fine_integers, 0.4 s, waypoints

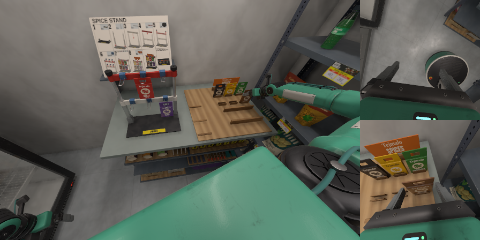R 542 -793 962, 68 -21 -70, -29 -96 0, 83. L 344 437 823, 0 0 -100, 0 -100 0, 110. Base. Head -26 49. Camera 124 -35 1487, 59 -28 -75, -43 -90 0
54211,-79311,96238,27603,-4105,11634,8264,34366,43739,82336,-31396,-17,35,11000,0,0,0,-4468,8503

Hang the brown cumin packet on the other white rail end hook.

55416,-79782,94871,27596,-4112,11620,8264,34323,43759,82342,-31398,-17,32,11000,-1,-4,0,-4449,8517
